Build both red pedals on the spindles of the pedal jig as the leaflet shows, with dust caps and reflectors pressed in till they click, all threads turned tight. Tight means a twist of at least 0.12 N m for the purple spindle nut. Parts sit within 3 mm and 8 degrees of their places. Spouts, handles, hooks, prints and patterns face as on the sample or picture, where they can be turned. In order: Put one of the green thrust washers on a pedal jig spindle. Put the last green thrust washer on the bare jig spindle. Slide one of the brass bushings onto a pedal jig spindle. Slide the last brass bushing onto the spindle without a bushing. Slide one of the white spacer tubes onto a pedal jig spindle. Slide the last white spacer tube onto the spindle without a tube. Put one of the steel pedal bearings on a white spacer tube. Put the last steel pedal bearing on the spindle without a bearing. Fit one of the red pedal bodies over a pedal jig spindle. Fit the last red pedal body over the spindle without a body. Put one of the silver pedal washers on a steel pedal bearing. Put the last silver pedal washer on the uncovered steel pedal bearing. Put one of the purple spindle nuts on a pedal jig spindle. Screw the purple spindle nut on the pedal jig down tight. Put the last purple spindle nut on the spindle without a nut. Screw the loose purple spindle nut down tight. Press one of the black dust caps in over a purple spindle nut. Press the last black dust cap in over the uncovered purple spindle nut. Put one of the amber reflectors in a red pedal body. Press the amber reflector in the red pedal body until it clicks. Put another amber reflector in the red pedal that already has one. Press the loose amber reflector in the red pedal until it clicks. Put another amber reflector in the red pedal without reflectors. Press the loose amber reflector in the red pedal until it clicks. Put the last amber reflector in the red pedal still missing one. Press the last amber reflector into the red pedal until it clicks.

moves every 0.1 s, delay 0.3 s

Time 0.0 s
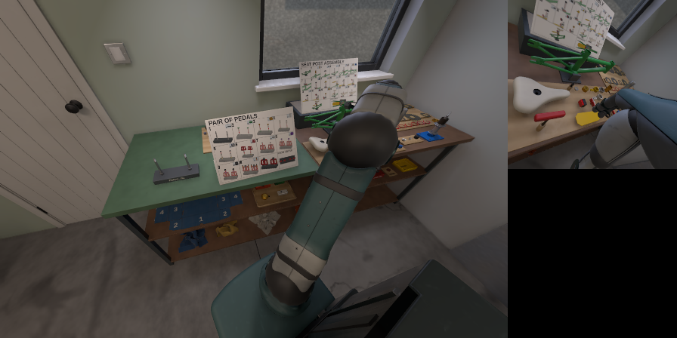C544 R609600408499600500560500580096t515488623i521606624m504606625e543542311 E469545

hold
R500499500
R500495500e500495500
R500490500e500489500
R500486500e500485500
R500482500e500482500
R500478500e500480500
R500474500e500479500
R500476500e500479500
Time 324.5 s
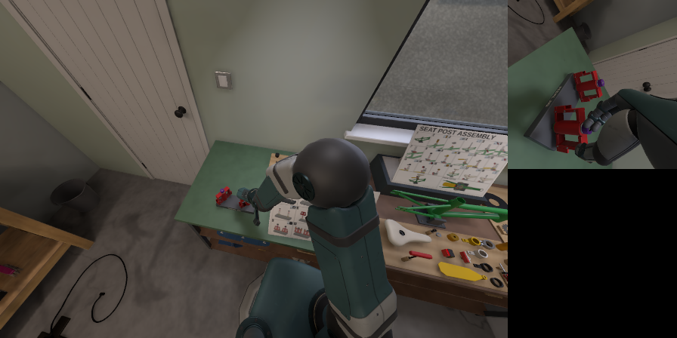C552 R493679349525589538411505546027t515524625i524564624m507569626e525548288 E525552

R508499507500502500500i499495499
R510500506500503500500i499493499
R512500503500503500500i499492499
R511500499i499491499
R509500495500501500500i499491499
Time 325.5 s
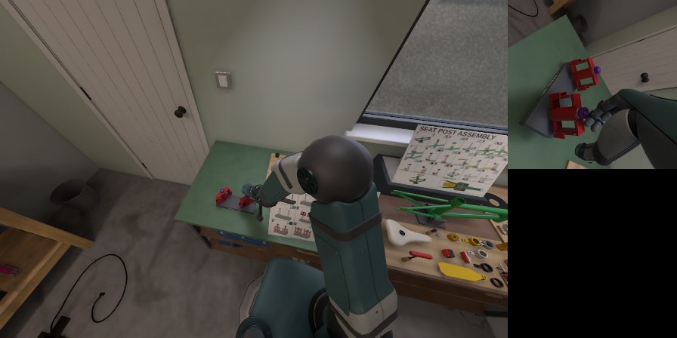C552 R499679353527589537414505551029t515524625i523566625m507569626e528549290 E525552

R490500494500497500500i501505501
R489501497500497500500i501506501
R490501501i501507501
R491501504i501509502
R494501508i501511502
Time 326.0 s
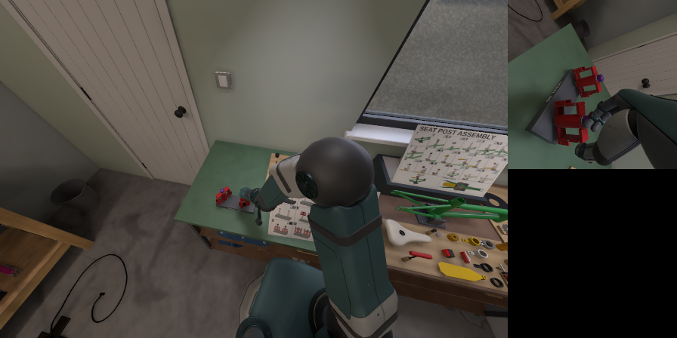C552 R496679349526589538412505548027t515524625i523564625m507569626e526548288 E525552

R497500511i501512502
R501501514500501500500i501513502
R503501511i500502500
R502499504500501500500i500496500
hold
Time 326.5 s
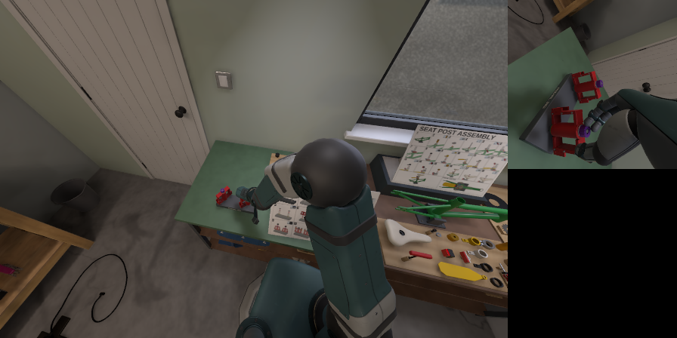C552 R493679351525589538411505546031t515524625i524571626m507569626e525549289 E525552

Ri499496500
Ri499496499
R503500500i499495499
R508500502500502500500
R512500503500503500500i500494499
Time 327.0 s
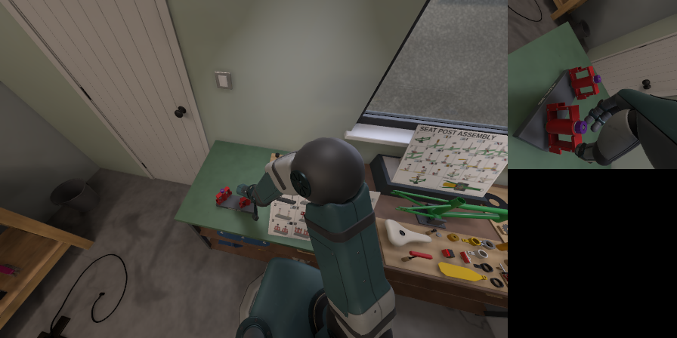C552 R493679353526589537412505547032t515524625i524572626m507569626e525549289 E525552

R513500501500503500500
R512501498i499492498
R509501495i499491498
R506500493
R502500491
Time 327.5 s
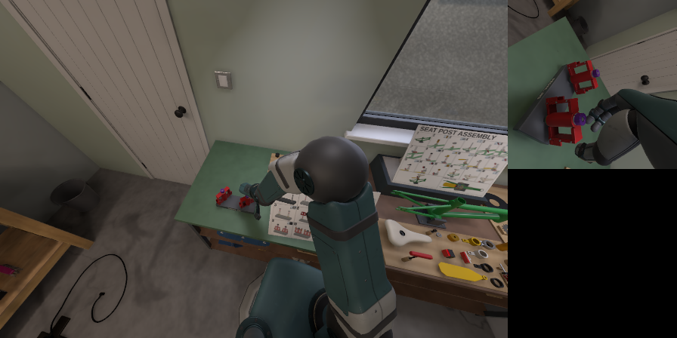C552 R497679354526589537414505550032t515524625i524573626m507569626e527549290 E525552

R498500491500499500500i501502501
R495500492500498500500i501504501
R492500493500497500500i501504501
R489500494500497500500i501505501
R488500497500497500500i501507502
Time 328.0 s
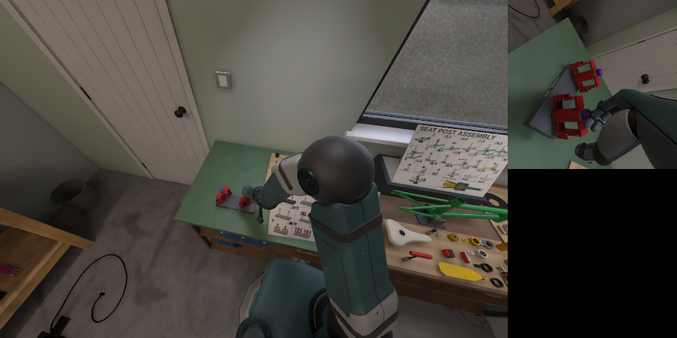C552 R499679351527589537414505550028t515524625i523565624m507569626e528548289 E525552

R490501501i501508502
R492501504i501510502
R494500508i501511502
R497500511i501512502
R500500514501501500500i501515502
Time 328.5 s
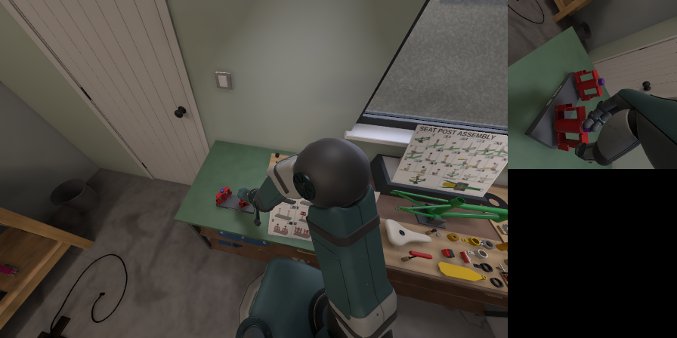C552 R494679349525589538411505546027t515524625i523564625m507569626e525548288 E525552

R504500514500502500500i501517503m500501500
R508501514500503500500i501519503
R510502511501503501500i501519503
R512503508501503500500i500519502
R512503505500503500500
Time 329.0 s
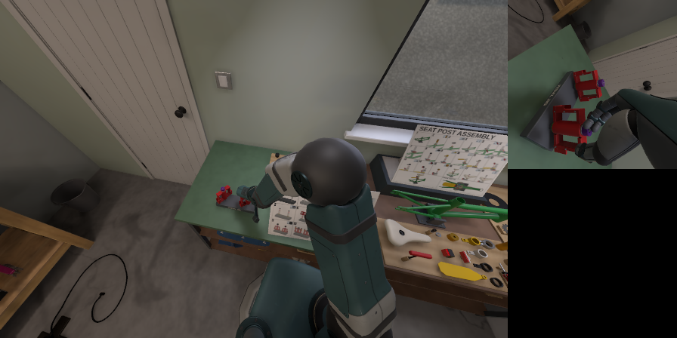C552 R494679352526589537412506547026t515524625i524562624m507569625e525549289 E525552

R511504502
R508502501499502500500m500494499
R504499502498503501500i499508501m500491498
R497497505498504503500i499506501m500488498
R489497506497505505500i498505501m499487497
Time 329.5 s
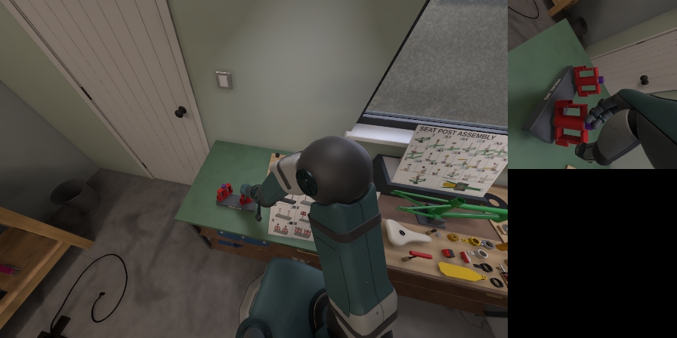C552 R497678353526589537414505550036t515524625i525574626m506576626e527548290 E525552

R485498506497506506500i498506501m499489497
R487503504497505505500i499497500m500499500
R490507501498503504500i500491499m500504501
R496510500i501491499
R499509500m500503501
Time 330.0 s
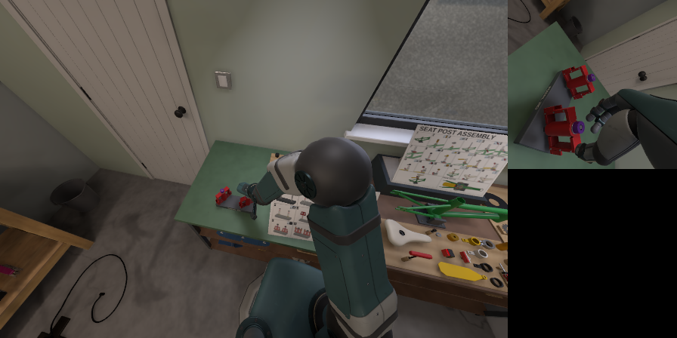C552 R493677353523592531417502556033t515524625i523580627m506565624e526548288 E525552

R500504500
hold
hold
hold
Rt500506500i500494500m500495500
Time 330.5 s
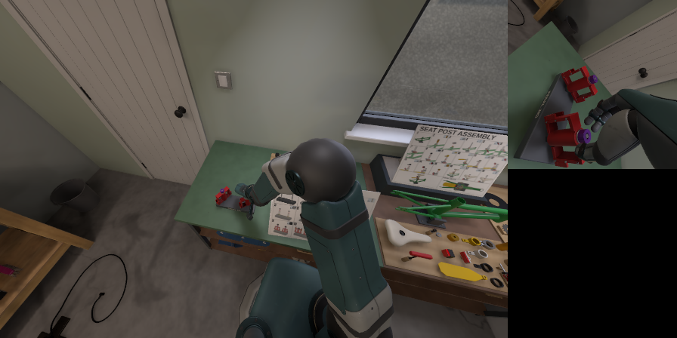C552 R490681353520594529418500558030t515524625i524570626m506569625e524551291 E525552

hold
Rt500506500i500494500m500495500
Rt500505500i500493500m500495500
Rt500501500i500494500m500495500
Ri500493500m500495500
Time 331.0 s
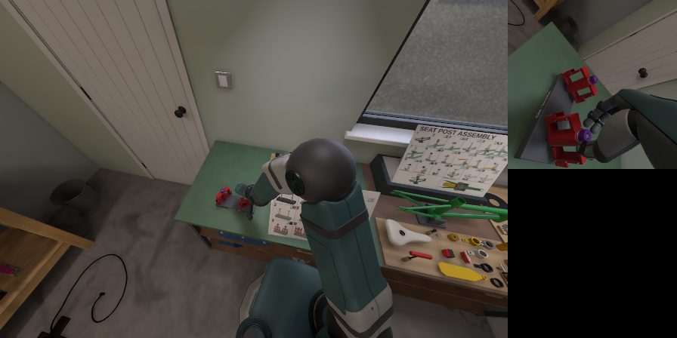C552 R490681353520594529418500558021t515529625i524565626m506565625e524551291 E525552

Rt500500499i500497499m500494499
Rt500508498i499496499m500498499
Rt501518495i498493497m500495497
Rt502526491i497489496m500491495
Rt503527490i497487495m499489494
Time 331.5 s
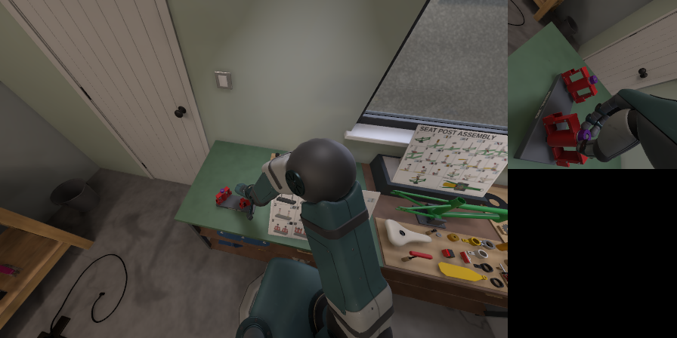C552 R490681353520594529418500558015t515529625i524559626m506559626e524551291 E525552

hold
hold
R500499502496506503500t502525490m500489495
R500499503493512506500
R501499503491516509500
R502499504490520511500
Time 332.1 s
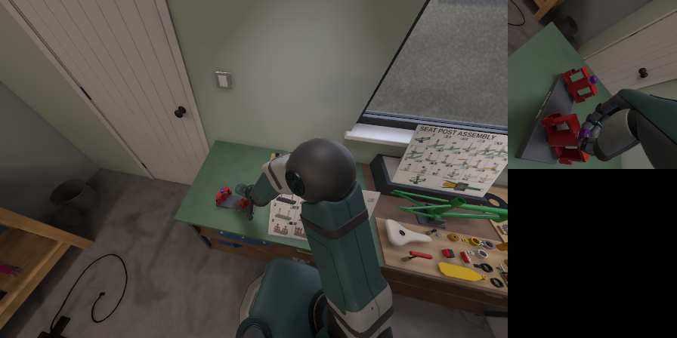C552 R490681353520594529418500558011t516532624i523558626m505559625e524551291 E525552

R503499504489524514500
R503499504489527516500
R504499503491529518500t507525491
R505500502493529519500
R505500502495525518500t511525491
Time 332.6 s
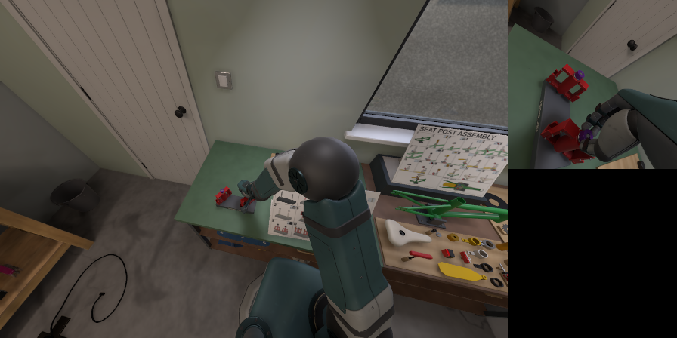C552 R490681353508599506442500581010t512533624i524557625m506559625e525551292 E525552

R505500501496521516500
R505501500498518514500
R504501500499514511500t513525491m499488495
R502501500499508506500
R501501500500503502500t514525491i498487495
